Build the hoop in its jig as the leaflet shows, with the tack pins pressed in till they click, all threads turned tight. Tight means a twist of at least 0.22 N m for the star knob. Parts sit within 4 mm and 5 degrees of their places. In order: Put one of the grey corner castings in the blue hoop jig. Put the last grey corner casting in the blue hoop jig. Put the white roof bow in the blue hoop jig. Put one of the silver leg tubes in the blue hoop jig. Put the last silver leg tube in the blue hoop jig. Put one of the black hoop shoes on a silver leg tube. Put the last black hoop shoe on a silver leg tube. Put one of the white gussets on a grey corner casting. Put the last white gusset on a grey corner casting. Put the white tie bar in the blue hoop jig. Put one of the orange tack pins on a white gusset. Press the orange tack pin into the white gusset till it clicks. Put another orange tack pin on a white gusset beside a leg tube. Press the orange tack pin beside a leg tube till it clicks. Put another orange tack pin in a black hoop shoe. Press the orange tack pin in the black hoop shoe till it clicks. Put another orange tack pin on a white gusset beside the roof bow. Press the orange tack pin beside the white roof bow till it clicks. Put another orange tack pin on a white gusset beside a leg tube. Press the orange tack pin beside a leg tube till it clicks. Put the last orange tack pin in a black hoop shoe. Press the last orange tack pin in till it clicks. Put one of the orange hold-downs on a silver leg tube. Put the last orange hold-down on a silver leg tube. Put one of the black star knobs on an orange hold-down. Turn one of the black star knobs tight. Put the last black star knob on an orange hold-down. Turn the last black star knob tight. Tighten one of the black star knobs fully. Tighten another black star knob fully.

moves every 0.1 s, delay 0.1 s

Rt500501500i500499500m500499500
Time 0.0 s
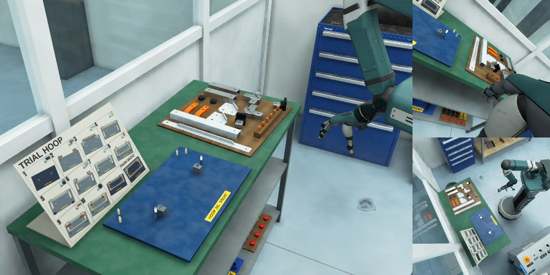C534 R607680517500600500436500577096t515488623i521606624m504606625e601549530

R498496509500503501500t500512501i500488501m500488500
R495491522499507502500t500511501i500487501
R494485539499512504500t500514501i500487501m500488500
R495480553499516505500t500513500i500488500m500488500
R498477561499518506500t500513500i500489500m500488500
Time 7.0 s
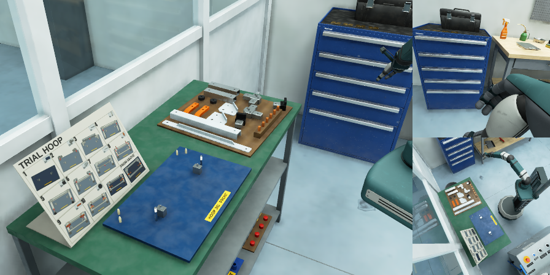C534 R700686663466584543579500562041t515519625i521574625m504574625e676606544

R500521500e500522500
R500522500e500522500
R500521500e500522500
R500519500e500521500
R500517500e500519499
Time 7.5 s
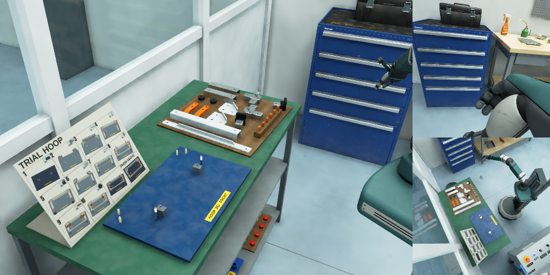C534 R700696663466584543579500562041t515519625i521574625m504574625e676615544

R500513500e500515499
R500509500e500510500
R500505500e500505499
hold
hold
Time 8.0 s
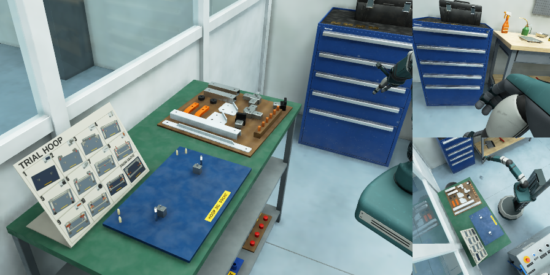C534 R700702663466584543579500562041t515519625i521574625m504574625e676622544

hold
B500500503
B501500513
B502500528
R498500500 B503500544
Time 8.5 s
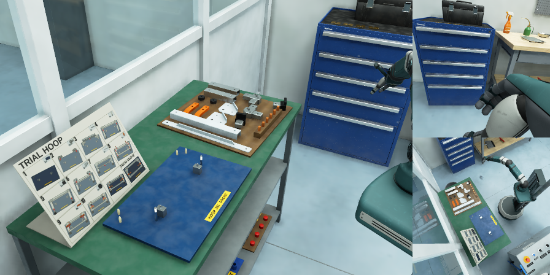C534 R695702664465584542577500564041t515519625i521574625m504574625e675622544

B504500556
R499500500 B504500565
B505500572
R499500500 B505500576
B505500576
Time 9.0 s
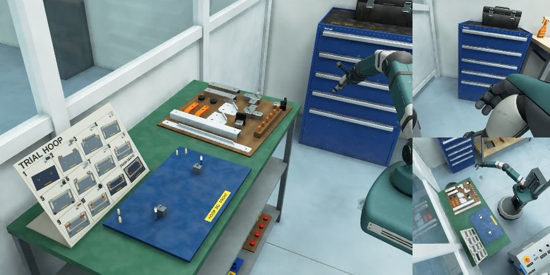C534 R646702668456584533561500579041t515519625i521574625m504574625e655622546

B505500572
B505500566
B504500557
B503500546
R501500500 B502500532
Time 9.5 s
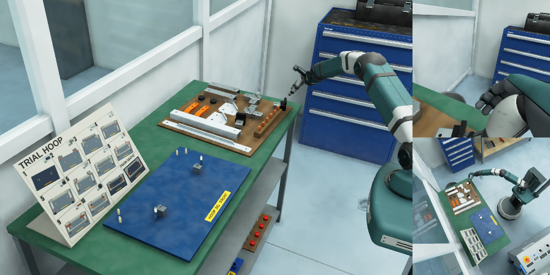C534 R592701658449584521539500592041t515519625i521574625m504574625e628622541

R502500500 B502500517
R502501501 B504500504
R501500500 B513500496
B526500492
B540500490
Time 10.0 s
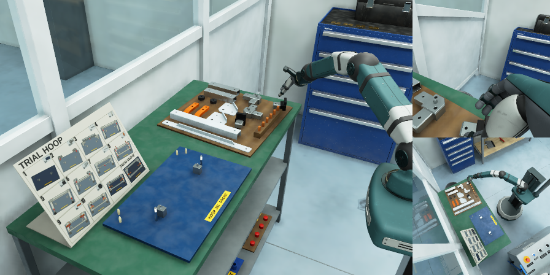C534 R585701658449583520537500593041t515519625i521574625m504574625e624622541

R498502501 B550499488
B559499486
B564499486
B566499486
B564499485
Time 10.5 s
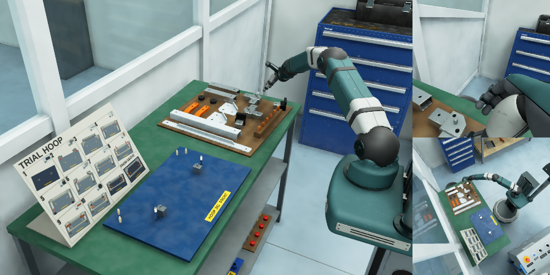C534 R567702672450584523542500591041t515519625i521574625m504574625e603622553

B560499486
B554499487
B545500489
B533500493
B519500496
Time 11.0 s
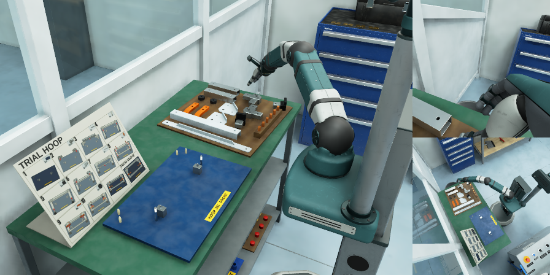C534 R550702687451584525546500589041t515519625i521574625m504574625e577622568

hold
hold
hold
hold
hold
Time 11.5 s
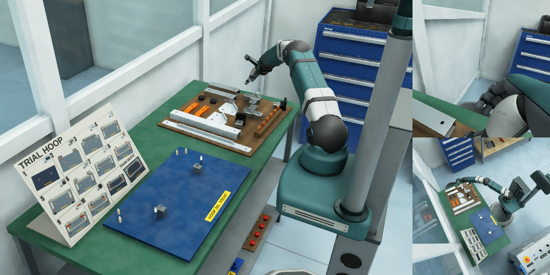C534 R549702688451584525546500589041t515519625i521574625m504574625e576622569

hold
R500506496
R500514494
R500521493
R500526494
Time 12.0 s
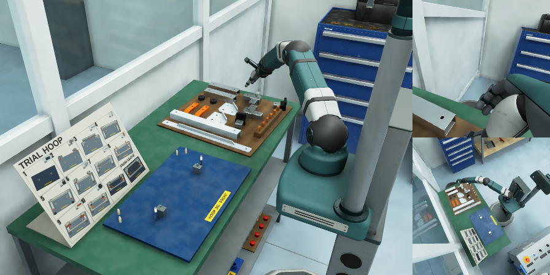C534 R550707686451584525546500589041t515519625i521574625m504574625e576623569

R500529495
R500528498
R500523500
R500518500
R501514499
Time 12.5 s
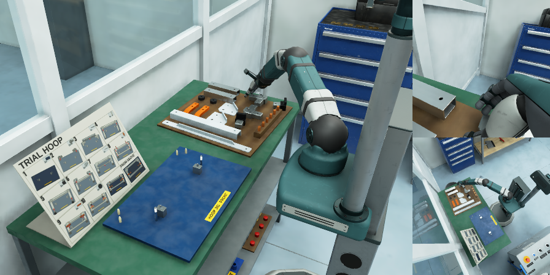C534 R549718685451583526546500589040t515519625i521574625m505574624e576628571

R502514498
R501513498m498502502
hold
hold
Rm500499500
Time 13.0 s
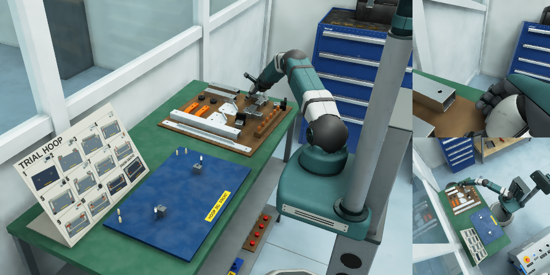C534 R550722685451584525546500589041t515519625i521574625m504576626e576631572

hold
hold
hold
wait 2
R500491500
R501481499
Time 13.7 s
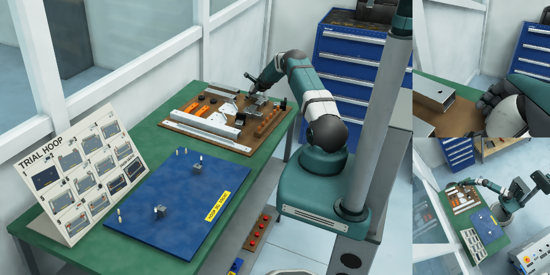C534 R550721685451584525546500589041t515519625i521574625m504575626e576631572

R508476498501503502500
R517479496502505504500
R522494494504507505500
R522510493504507506500
R515520496502505504500
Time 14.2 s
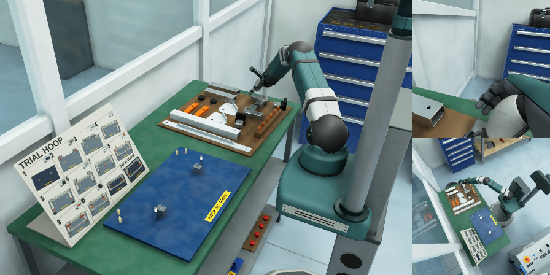C534 R558715683448579534554500584041t515519625i521574625m504574626e579623569

R507520499
R501516500
R500510500
hold
hold
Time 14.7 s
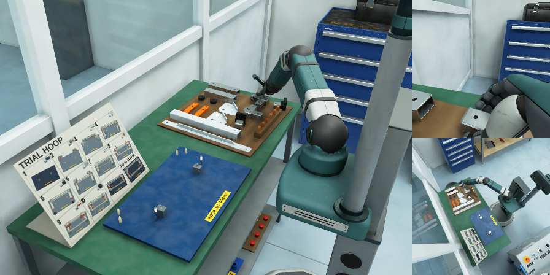C534 R559722683448578535556500583041t515519625i521574625m504574626e580627571

hold
Rt500506500i500495500m500494500
R500500500
Rt500506500m500494500
Rt500505499i500495500m500500499
Rt500500499i500495500
Rt501511497i500494498m500494498
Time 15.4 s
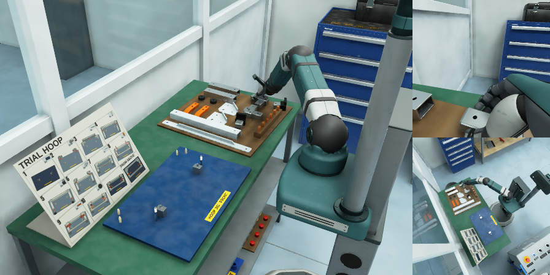C534 R559722683448578535556500583031t515524625i521570626m504570626e580627571

Rt502523493i499487496m500490497
Rt504533488i499481493m500488496
hold
hold
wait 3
R500492500
